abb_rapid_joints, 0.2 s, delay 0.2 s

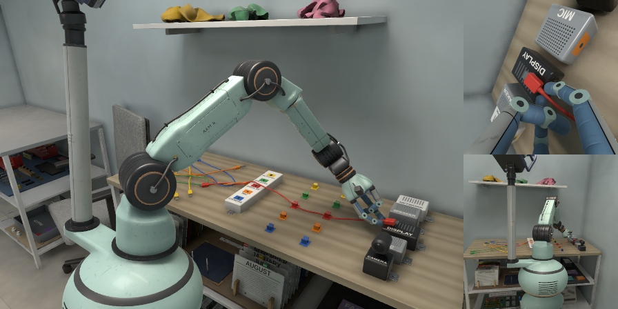R joints 27 42 91 -72 39 -56, 463 -437 59, 0 -73 -68, 1 68 -73, 22, tips 0 28 102, 12 8 148, -12 8 148. Torso joints 228. Base. Camera -478 -604 622, 73 57 -37, 60 -80 -3
MoveAbsJ [26.9,42.4,90.5,-71.8,39.4,-56.1], vmax, fine, tool0;
g_MoveTo 21.8;
Set_thumb [0.0,28.4,101.9];
Set_index [11.7,7.8,148.0];
Set_middle [-11.8,7.9,147.6];
Set_torso [228.3];
Set_base [0.0,0.0,0.0];

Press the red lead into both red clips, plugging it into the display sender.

MoveAbsJ [27.1,42.6,90.3,-71.8,39.4,-56.2], vmax, fine, tool0;
g_MoveTo 1.7;
Set_thumb [0.0,28.3,101.9];
Set_index [-2.7,-4.7,141.4];
Set_middle [-1.2,-0.6,143.6];
Set_base [0.0,-0.1,0.0];
